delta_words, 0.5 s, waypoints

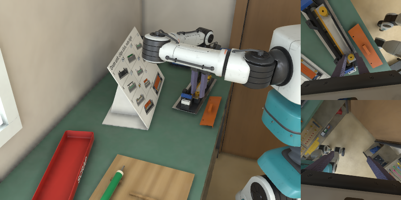R 788 461 1175, 0 100 0, 96 0 28, 128. L 211 717 1139, 0 100 0, 69 0 -72, 34. Base. Camera 782, 0 55 83, 100 -1 0

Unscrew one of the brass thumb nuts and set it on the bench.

R right 0 L right 0 cw 62 B500500500
